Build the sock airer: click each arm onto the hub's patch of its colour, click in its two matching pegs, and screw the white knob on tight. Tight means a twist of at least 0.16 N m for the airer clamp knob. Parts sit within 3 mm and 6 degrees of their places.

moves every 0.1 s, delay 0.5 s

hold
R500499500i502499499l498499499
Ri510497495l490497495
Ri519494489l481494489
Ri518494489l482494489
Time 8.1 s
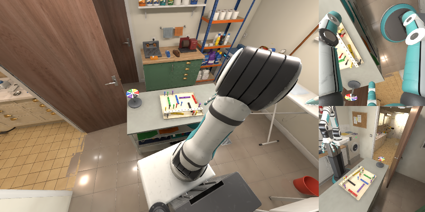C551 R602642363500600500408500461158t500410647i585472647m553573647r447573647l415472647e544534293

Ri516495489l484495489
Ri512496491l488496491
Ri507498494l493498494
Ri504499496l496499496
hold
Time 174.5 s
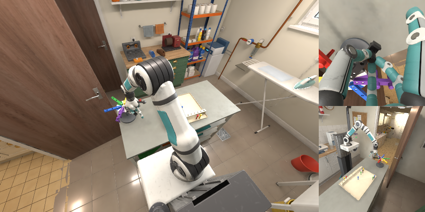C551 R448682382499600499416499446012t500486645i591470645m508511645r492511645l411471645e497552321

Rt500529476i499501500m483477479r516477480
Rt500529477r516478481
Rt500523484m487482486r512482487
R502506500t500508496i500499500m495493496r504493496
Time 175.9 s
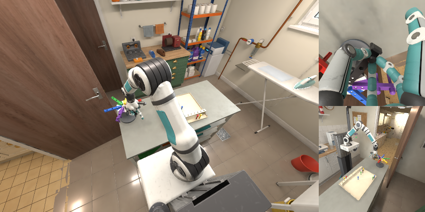C551 R448685382499600499416499446016t500484645i590470645m509513645r491513645l411471645e496554323

R558495520499510500500t500513494i503499498m493490495r507490495l497499498
R560504521500510500500t500501500i503499497m500499500r501499500l498499498
R560511520500510499500t500502499i501500499m499498499r501498499l499500499
R559515519500511499500t500509496i499501501m495493497r505493496l502501502
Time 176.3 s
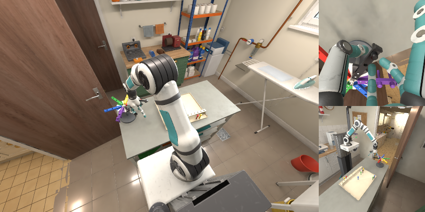C551 R454677384499600500414499449032t500476646i603466637m514520645r486519646l398467637e500550320

R559517519500511499500t500497502i503499497m502503502r498502502l498499498
R558518519500510499500t500503499i502499498m498497499r502497499l502500501
R557520520501510499500t500492505i504499496m504505504r496506504l498499498
R557521520501510499500t500495502i504499496m502503502
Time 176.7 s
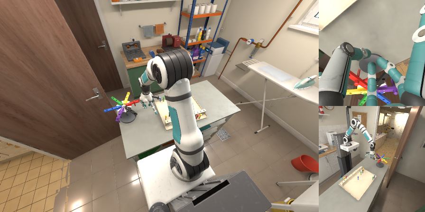C551 R479676393498600499407498463020t500482644i611464631m511515644r490515644l389464631e510547321

R557521519501510499500i504499496
R557522519501510499500i502499498
R556522519500510499500
R556523519500510500500
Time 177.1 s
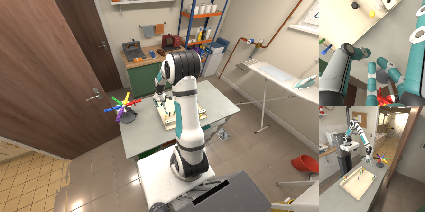C551 R504684401499600499402499478018t500484644i609464633m510514644r490513644l390464631e519550329

R555523518501510500500i504499496
R552521517501509499500
R546518515501508499500
R534514511501506499500
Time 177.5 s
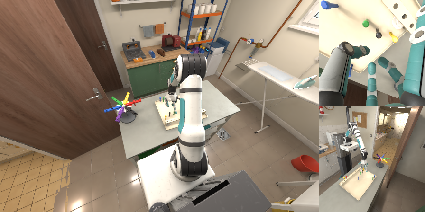C551 R529694410499600500400499493027t500478646i609465633m513517646r488517647l387463629e529557338

R522509507500504499500
R510503503
hold
hold
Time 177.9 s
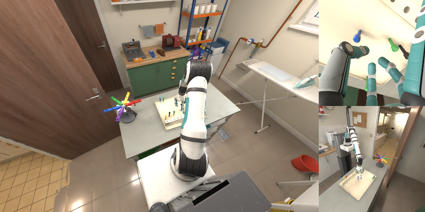C551 R552704418499600500400499508027t500478646i609465633m513517646r488517647l387463629e540567346

hold
hold
hold
R499500498
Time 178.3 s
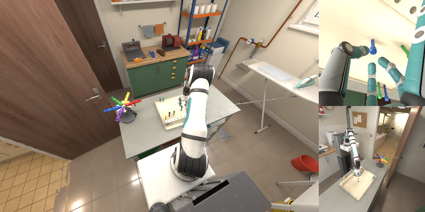C551 R560707421500600499401500513027t500478646i609465633m513517646r488517647l387463629e546573350

R498500498
R498499498
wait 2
R499508499
R499516499t500501500m499499500r501498500
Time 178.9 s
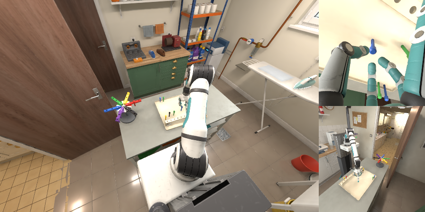C551 R560707421500600500401500513027t500478646i609465633m513517646r488517647l387463629e546573350

R499518499t500504500m497496500r503496500
R500514499501500500500
R500508499t500504500m497496500r503496500
Rt500501500m499499500r501499500
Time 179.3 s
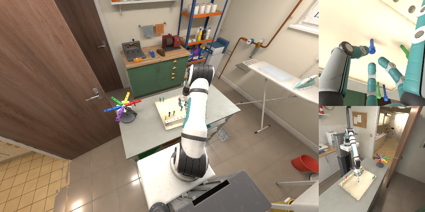C551 R559707421500600500401500513027t500478646i609465633m513517646r488517647l387463629e546573350

Rt500507497i502499498m496495497r504494497l502501502
Rt500514492i499500501m492489493r508489492l505502505
Rt500516490i496501503m491487491r510487490l506502505
R500497499t500518489i495502504m490486490r511485489l506502505
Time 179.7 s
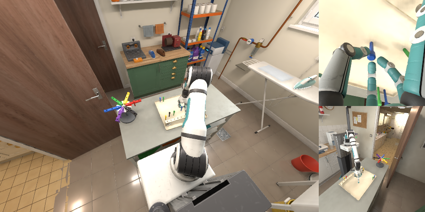C551 R559715421500600500401500513021t500481646i609465633m511515647r490514647l387463629e546577352

R500489499t500527479i495502504m485479482r516478481l506502505
R497479499500501500500t500529477i494502505m483477480r517476479l506502505
R486471496500504500500t500530477i494502504l506502505
R471468493500506500500t500529477m484478479
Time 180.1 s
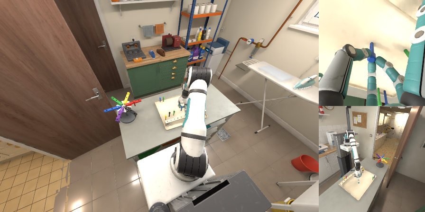C551 R559715421500600500401500513013t500485645i609465633m508512646r492512646l389464631e546578353

R456467491500509500500
R446469489500512500500i496501502
R442470489500514500500i495501503
R441471489499514500500
